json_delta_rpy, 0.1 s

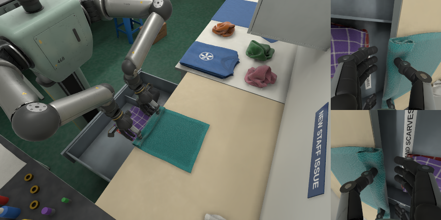R 464 -80 791, 46 2 -89, -89 1 -46, 35, tips 0 -27 145, 23 25 146, 0 26 147, -23 26 147. L 464 91 791, 45 -2 -89, 89 1 45, 34, tips 0 26 145, 23 -25 147, 0 -25 147, -23 -26 147. Base. Camera 833 -357 1592, -32 49 -81, 87 49 -4

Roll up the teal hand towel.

{"right": {"position": {"x": -0.4, "y": 0.6, "z": -1.4}, "rotation": {"roll": -0.2, "pitch": -2.6, "yaw": 0.0}}, "left": {"position": {"x": 0.1, "y": -0.2, "z": -1.2}, "rotation": {"roll": 0.0, "pitch": -2.6, "yaw": 0.1}, "grip": 0.28}}
